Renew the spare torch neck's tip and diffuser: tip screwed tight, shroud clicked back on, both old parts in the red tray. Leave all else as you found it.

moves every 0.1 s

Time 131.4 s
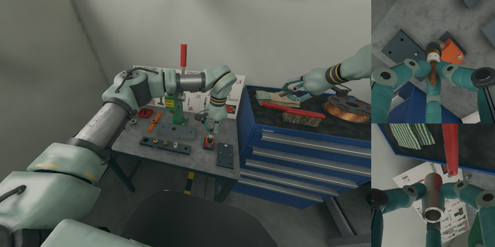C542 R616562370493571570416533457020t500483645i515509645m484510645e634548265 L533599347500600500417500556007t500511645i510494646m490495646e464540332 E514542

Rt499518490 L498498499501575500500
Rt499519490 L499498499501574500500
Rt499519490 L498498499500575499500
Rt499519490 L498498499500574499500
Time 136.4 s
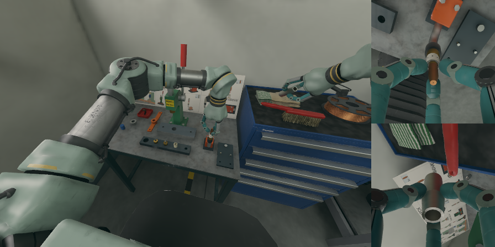C542 R616562370493571570416533457020t500483645i515509645m484510646e633548265 L533599347500600500569500573017t500517647i514492647m485492647e464532331 E514542

Rt498518490 L499499499499430500500
Rt498518490 L499499499500430501500
Rt498518490 L498498499500430501500e502513502
Rt498518490 L498498498500434501500t500495500i496502500m504502500
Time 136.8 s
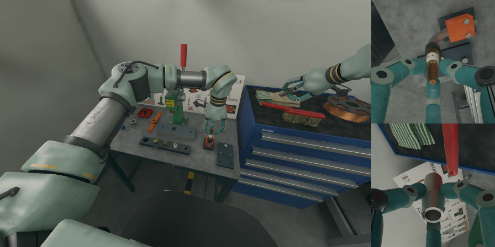C542 R616562370493571570416533457020t500483645i515509645m484510646e633548265 L533599347500600500493500600017t500517647i514492647m485492647e464535331 E514542

Rt498518490 L498499498500453500500t500494500
Rt498518490 L499499499500475500500t500494500i495503500m505502500
Rt498518490 Lt500498500i495503500m505502500
Rt498518490 L499499499500502500500t500498499i498501499m501501499
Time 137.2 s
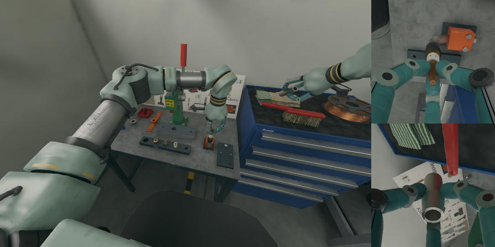C542 R616561370493571570416533457020t500483645i515509645m484510646e634548265 L533599347500600500462500593009t500512648i511494648m489493647e464537332 E514542

Rt498518490 L499499499500520500500t500489494i487507492m512508492
Rt498518490 L499499499500539500500t500479488i476513482m523514483
Rt498518490 L499499499500553499500t500474482i470517474m530517475
Rt498518490 L499498499500559499500t500475483i471517475m529516476
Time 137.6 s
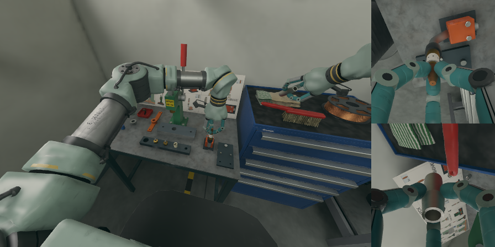C542 R616561370493571570416533457020t500483645i515509645m484510646e633548265 L533599347500600500506500600005t500510646i509494646m490495646e464536331 E514542

Rt498518490 L499498498501560499500t500476484
Rt498518490 L499498498501560499500i472518476
Rt498518490 L499498498501560499500
Rt498518490 L498498498500560500500
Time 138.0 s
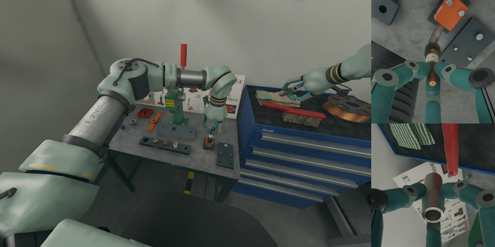C542 R616561370493571570416533457020t500483645i515509645m484510646e634548265 L533599347500600500570500572005t500510646i509494646m490495646e464533331 E514542

Rt498518490 L498498498500560500500
Rt498518490 L498498498500557500500
Rt498518490 L498497498500544500500
Rt498518490 L498497498500528500500
